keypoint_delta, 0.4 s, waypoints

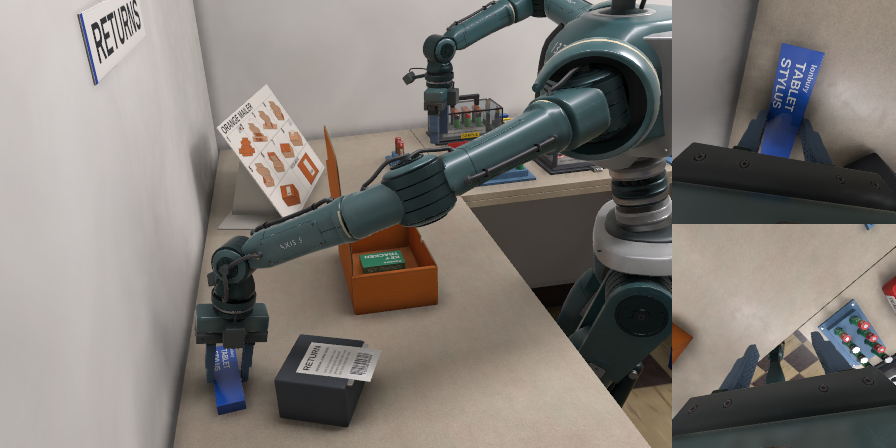R 219 505 1559, -1 100 0, 40 0 91, 73. L -232 659 858, -21 98 -5, 95 22 24, 45. Base. Camera 681, -3 43 90, 100 8 0

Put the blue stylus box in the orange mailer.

R500500500 L525417493495499498503501501 B500500500
